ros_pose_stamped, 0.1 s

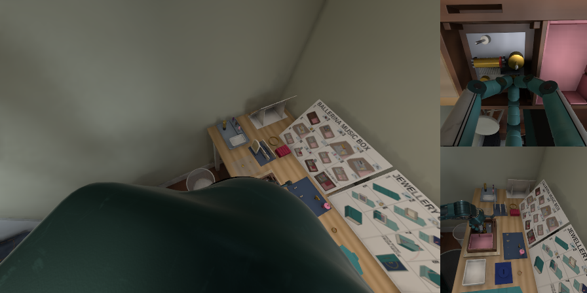R 312 -112 828, 0 0 -100, -93 -36 0, 4, tips 0 -11 153, 8 5 152, -9 5 152. Base. Camera 87 29 1607, 43 22 -88, 45 -89 0
pose: {position: {x: 0.3117, y: -0.1117, z: 0.8284}, orientation: {x: -0.823, y: 0.568, z: 0.000, w: 0.002}}
gripper: {position: 0.0044}
thumb: {thumb_x: 0.0000, thumb_y: -0.0111, thumb_z: 0.1526}
index: {index_x: 0.0084, index_y: 0.0048, index_z: 0.1517}
middle: {middle_x: -0.0093, middle_y: 0.0054, middle_z: 0.1520}
base: {forward: 0.0000, left: 0.0000, turn_left: 0.000}

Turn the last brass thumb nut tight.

pose: {position: {x: 0.3114, y: -0.1102, z: 0.8260}, orientation: {x: -0.672, y: 0.740, z: 0.000, w: 0.001}}
gripper: {position: 0.0037}
thumb: {thumb_x: 0.0000, thumb_y: -0.0099, thumb_z: 0.1525}
index: {index_x: 0.0089, index_y: 0.0047, index_z: 0.1522}
middle: {middle_x: -0.0088, middle_y: 0.0051, middle_z: 0.1528}
